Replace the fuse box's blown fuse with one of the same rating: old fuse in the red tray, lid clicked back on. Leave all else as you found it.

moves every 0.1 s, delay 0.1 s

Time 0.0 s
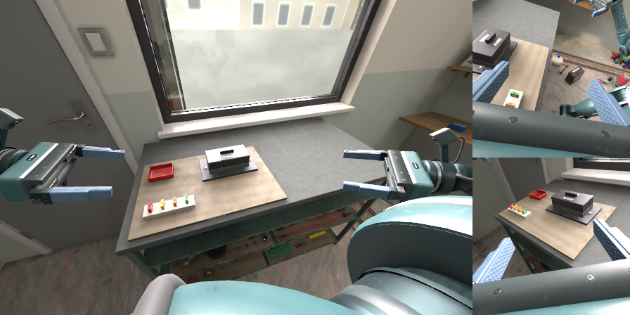C539 R566566320416527546547495588110e600598237 L439557307589535530533497406110e385586234

hold
B500498500
B500494500
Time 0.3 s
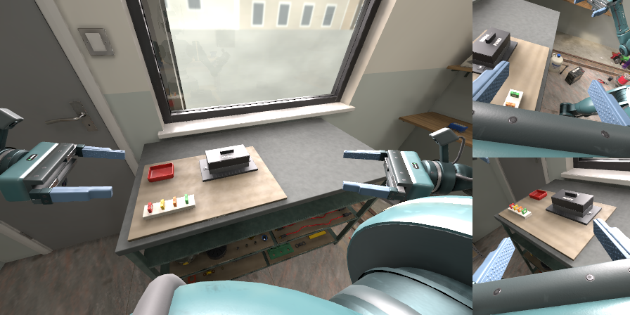C539 R566566320416527546547495588110e601598237 L439557308589534530533497406110e386586234

B501489500
B501483500
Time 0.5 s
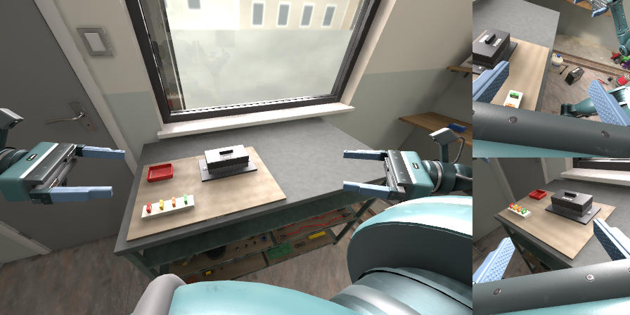C539 R566566320416527546547495588110e601598237 L439557308589534530533497406110e385586234

B501477500
B501473500
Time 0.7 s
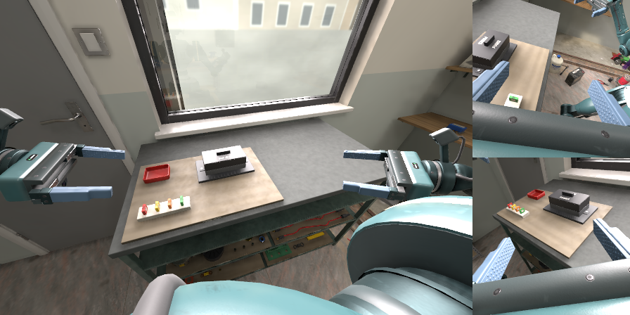C539 R566566320416527546547495588110e601598237 L439557308589534530533497406110e386586234

B502470500
B502467500
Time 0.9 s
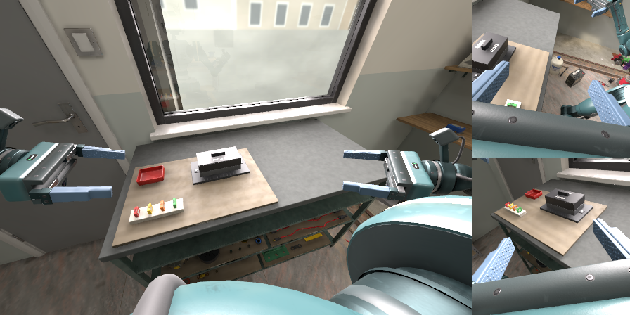C539 R566566320416527546547495588110e600598237 L439557307589534530533497406110e385586234

B502464500
B502464500
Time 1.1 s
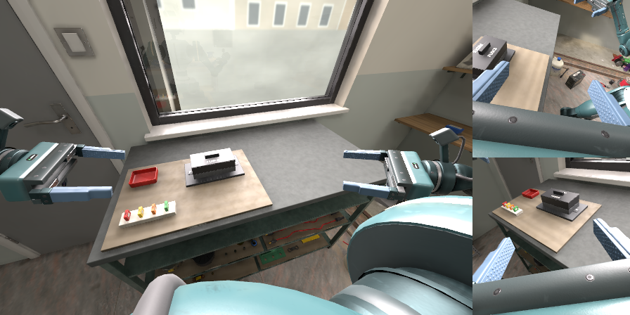C539 R566566320416527546547495588110e601598237 L439557307589534530533497406110e385586234

B502464500
B502465500
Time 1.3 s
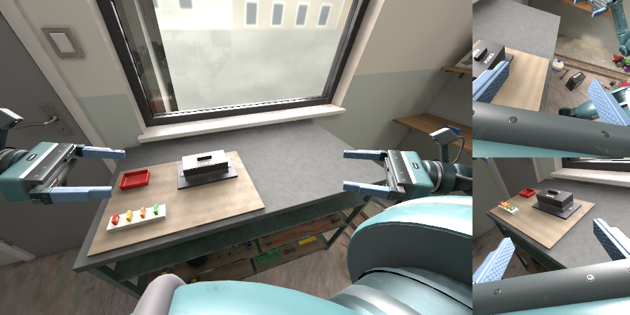C539 R566566320416527546547495588110e599598236 L439557307589534530533497406110e384586233

B502467500
B502470500
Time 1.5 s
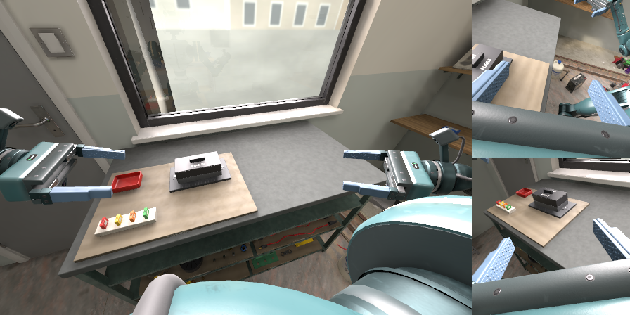C539 R566566320416527546547495588110e600598237 L439557307589534530533497406110e385586234

B501474500
B501478500
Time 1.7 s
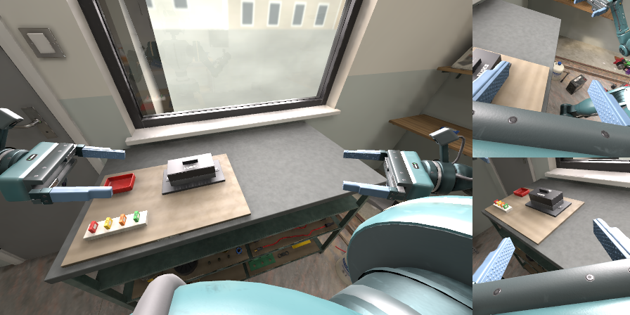C539 R566566320416527546547495588110e600598237 L439557307589535530533497406110e385586234

B501483500
B501488500
